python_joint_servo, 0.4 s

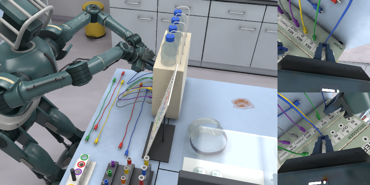R joints 108 -19 -107 63 -114 51 -69, 557 244 158, 70 35 -62, 0 87 49, 12. L joints 107 74 -121 103 -90 24 -140, 561 333 74, 70 -35 -62, 1 87 -49, 12. Torso joints 280. Base. Camera 770 -1015 1048, -17 75 -64, 97 23 0
right.servo_j([1.878, -0.323, -1.866, 1.099, -1.985, 0.898, -1.204])
right.gripper.move(0.012)
left.servo_j([1.874, 1.293, -2.103, 1.797, -1.567, 0.418, -2.439])
left.gripper.move(0.012)
torso.move(0.280)
base.move(0.000, 0.000, 0.000)

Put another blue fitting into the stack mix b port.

right.servo_j([1.847, -0.342, -1.874, 1.005, -1.978, 0.863, -1.263])
right.gripper.move(0.000)
left.servo_j([1.843, 1.235, -2.086, 1.717, -1.495, 0.395, -2.498])
left.gripper.move(0.000)
